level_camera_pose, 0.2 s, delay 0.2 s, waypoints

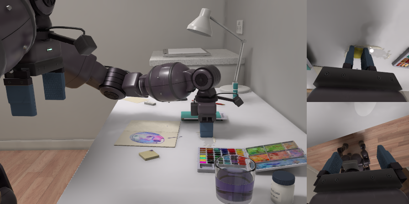R -199 125 509, 0 100 0, -16 0 -99, 94. L 157 341 902, 1 100 0, -11 0 -99, 21. Camera 1005, -1 26 97, 100 3 0
R450531377500600500484500401094 L539585475501600500489500401021

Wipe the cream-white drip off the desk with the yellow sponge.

L541585474500600499490499401021
